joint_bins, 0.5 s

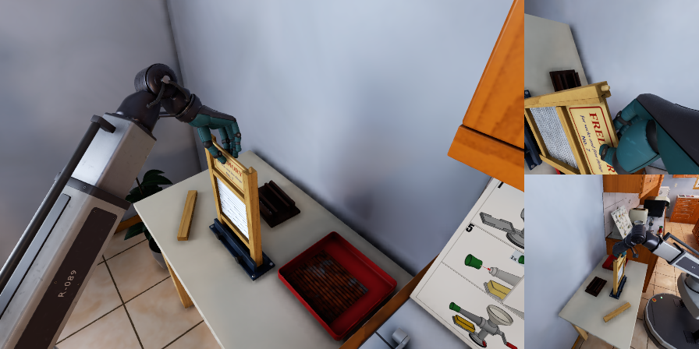R joints -13 120 112 -28 -92 -8, 636 31 341, -12 -48 -87, 99 1 -14, 6, tips 16 37 122, 21 60 122, 3 55 124, -13 52 119, -27 56 107. Torso joints 444. Base. Camera 229 -440 798, 57 50 -64, 64 -77 -4

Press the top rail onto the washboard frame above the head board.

121 143 139 122 112 134 119 128 114 128 128 141 128 128 143 127 128 146 128 127 146 127 128 128 128 128
